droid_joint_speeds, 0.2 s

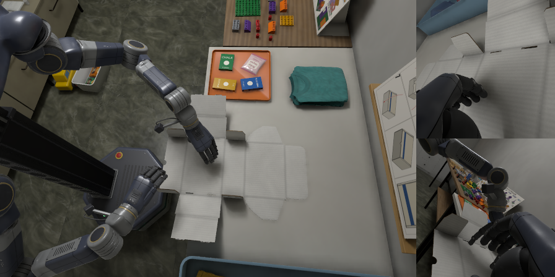R joints 88 41 -98 113 96 -56 -58, 391 -87 125, 19 49 -85, 30 80 53, 45, tips 15 17 124, 21 77 126, 4 77 125, -12 78 122, -28 80 109. L joints 38 52 -81 86 57 -56 -7, 525 52 32, 0 -4 -100, -66 75 -3, 81, tips 15 1 125, 21 -95 126, 4 -96 125, -12 -97 122, -27 -95 107. Torso joints 529. Base. Camera 654 -251 901, -11 38 -92, 99 9 -8

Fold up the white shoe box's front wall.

[-0.01, -0.33, -0.70, 0.04, -0.65, 0.53, 0.16, 0.53, 0.000, 0.000, 0.000, 0.000, 0.000, 0.000, 0.000, 0.000, 0.000, 0.000, 0.000, 0.000, 0.000, 0.000, 0.000, -0.28, 0.21, 0.08, -0.38, 0.64, -0.04, -0.86, 0.27, 0.001, -0.028, 0.003, -0.001, 0.010, 0.002, 0.000, 0.000, 0.000, 0.000, 0.011, -0.003, 0.000, 0.000, 0.000, -0.002, 0.000, 0.000, 0.00]
